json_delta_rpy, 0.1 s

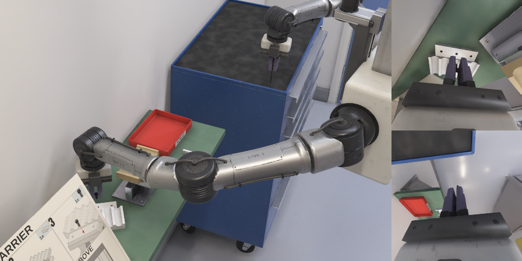R 430 -190 215, 0 1 -100, -96 -27 0, 4. L 628 521 71, 0 0 -100, -70 -71 0, 9. Base. Camera -226 1374 1205, 41 -68 -61, -84 -54 3

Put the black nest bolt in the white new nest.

{"right": {"grip": 0.00}, "left": {"position": {"x": 0.2, "y": -0.5, "z": -5.0}, "grip": 0.00}}
